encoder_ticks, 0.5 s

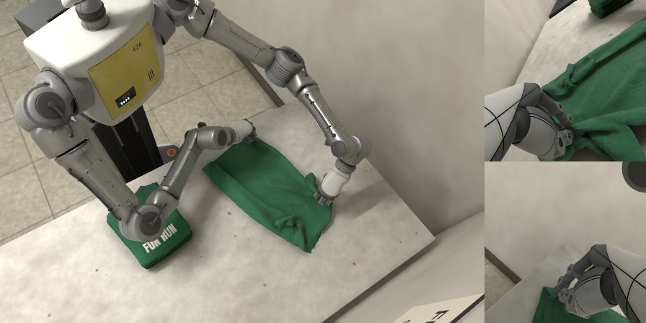R joints 47 16 -89 111 14 -47 41, 379 216 40, 6 22 -97, 23 94 23, 0, tips 20 59 129, 28 63 137, 5 46 130, -11 52 132. L joints 57 33 -47 58 92 -71 -65, 734 187 44, 0 4 -100, -4 100 4, 0, tips 19 -54 130, 26 -64 137, 5 -56 135, -12 -53 131. Torso joints 775. Base. Camera 748 -370 1165, -25 39 -89, 81 58 3
2577,2227,1041,3309,2204,1509,2517,0,20,59,129,28,63,137,5,46,130,-11,52,132,2691,2421,1508,2711,3098,1237,1304,0,19,-54,130,26,-64,137,5,-56,135,-12,-53,131,775,0,0,2048

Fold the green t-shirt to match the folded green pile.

2550,2256,1044,3332,2172,1532,2513,0,22,83,113,20,33,123,5,46,130,-11,52,132,2713,2408,1455,2756,3025,1234,1401,0,22,-80,114,20,-36,124,5,-47,129,-12,-53,131,775,0,0,2048
